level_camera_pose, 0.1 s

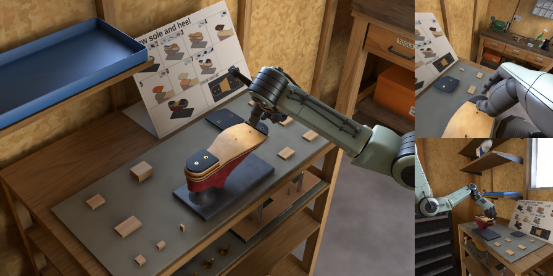R 143 835 1036, -29 93 24, 71 4 70, 10, tips 20 36 148, 21 77 150, 8 53 85, -13 48 76. Camera 1808, 0 66 75, 100 -1 0
R536709509471593524571504570010t500500500i500500500m500500500r500500500

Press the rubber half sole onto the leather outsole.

R536708509471593524571504570013t499497500i499502500m500499503r500501503
